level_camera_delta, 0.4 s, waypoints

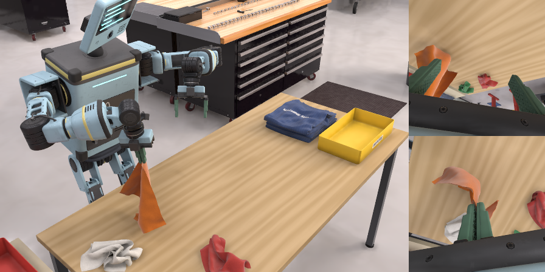R -242 837 1259, 9 99 13, 99 -7 -12, 3. L -76 825 1574, -4 89 -45, 100 0 -8, 110. Base. Camera 1138, -1 51 86, 100 2 0

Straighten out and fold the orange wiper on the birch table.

R543372527529546494503 L519510532472522506500 B500500500
